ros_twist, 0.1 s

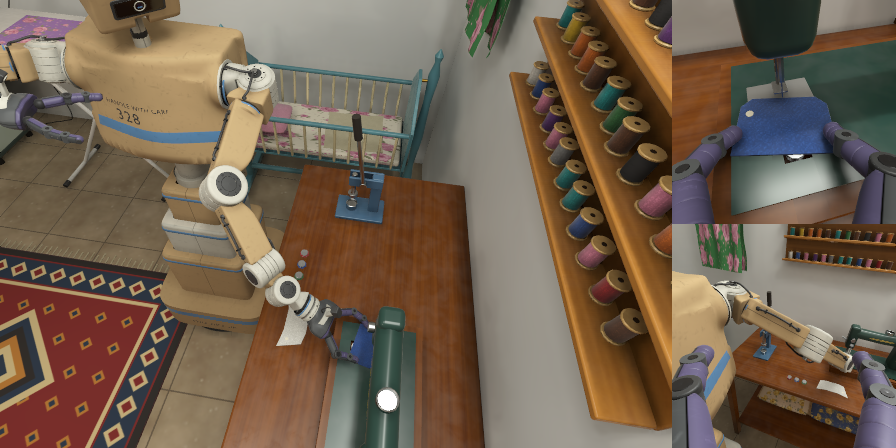R 287 15 1251, -29 94 -18, 95 30 5, 126, tips 0 -74 146, 0 74 147. L 497 637 829, 17 83 -53, 98 -20 0, 76, tips 0 45 146, 0 -48 147. Camera 833 594 1737, -60 -6 -80, -15 99 4

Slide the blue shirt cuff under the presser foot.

right_twist: {linear: {x: 0.000, y: 0.000, z: 0.000}, angular: {x: 0.00, y: 0.00, z: 0.00}}
right_gripper: {position: 0.126}
right_thumb: {thumb_x: 0.000, thumb_y: 0.000, thumb_z: 0.000}
right_index: {index_x: 0.000, index_y: 0.000, index_z: 0.000}
left_twist: {linear: {x: 0.013, y: 0.059, z: -0.005}, angular: {x: 0.08, y: -0.07, z: -0.08}}
left_gripper: {position: 0.061}
left_thumb: {thumb_x: 0.000, thumb_y: 0.000, thumb_z: 0.000}
left_index: {index_x: 0.000, index_y: 0.000, index_z: 0.000}
